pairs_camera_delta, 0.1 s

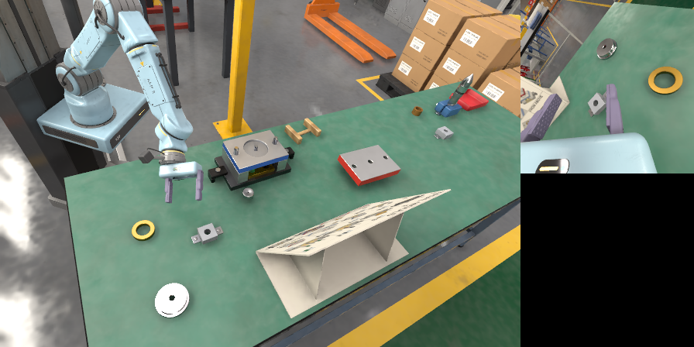R -231 63 771, 4 96 -28, -97 10 22, 72. Camera 765, 13 -66 -74

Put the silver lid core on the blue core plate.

position x=-1 y=+49 z=-25 rotation rx=+2.2 ry=-4.7 rz=+4.0
